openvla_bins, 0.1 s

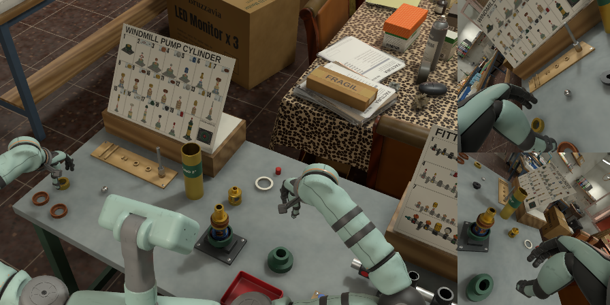R 151 133 1266, 1 72 69, -26 -67 70, 33, tips 13 17 104, 20 62 106, 5 62 105. L -472 69 1488, 2 72 69, -23 68 -70, 61, tips 13 -2 104, 20 -76 105, 5 -77 105. Base. Camera 1214, -1 -72 -69

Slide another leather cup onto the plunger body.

128 128 128 128 128 128 105 128 128 128 128 128 128 128 128 128 108 130 139 127 124 124 195 128 128 128 128 128 128 128 128 128 128 128 128
